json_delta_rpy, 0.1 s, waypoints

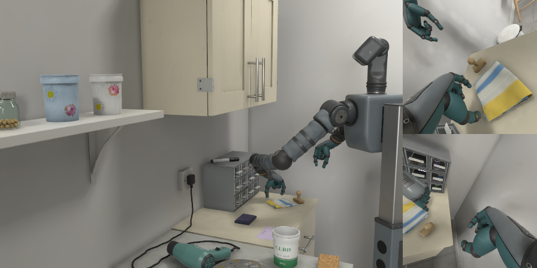R 380 26 173, -3 17 -98, 99 17 0, 20, tips 15 23 124, 15 71 126, 6 43 75, -10 40 66, -21 39 60. L 418 253 40, 29 -6 -95, -4 100 -7, 39, tips 15 -12 125, 21 -88 125, 6 -44 74, -10 -40 66, -21 -39 60. Camera -1285 1166 621, 94 -30 -15, -31 -95 -1

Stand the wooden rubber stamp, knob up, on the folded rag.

{"right": {"position": {"x": -0.4, "y": -0.3, "z": 0.0}, "thumb": {"thumb_x": 0.1, "thumb_y": -0.2, "thumb_z": 0.0}, "index": {"index_x": -0.3, "index_y": -0.2, "index_z": -0.8}, "middle": {"middle_x": -0.1, "middle_y": 0.1, "middle_z": 0.2}, "ring": {"ring_x": 0.0, "ring_y": 0.0, "ring_z": 0.1}, "little": {"little_x": -0.1, "little_y": 1.2, "little_z": -1.7}}, "left": {"position": {"x": -0.6, "y": -0.7, "z": 2.7}, "rotation": {"roll": -0.3, "pitch": 1.3, "yaw": 3.0}, "grip": 0.42, "thumb": {"thumb_x": -0.8, "thumb_y": 1.5, "thumb_z": -1.0}, "index": {"index_x": -5.5, "index_y": 4.0, "index_z": 0.0}, "middle": {"middle_x": 0.0, "middle_y": 0.0, "middle_z": -0.2}, "ring": {"ring_x": -0.1, "ring_y": -0.1, "ring_z": -0.3}, "little": {"little_x": 0.3, "little_y": 0.1, "little_z": 0.0}}}
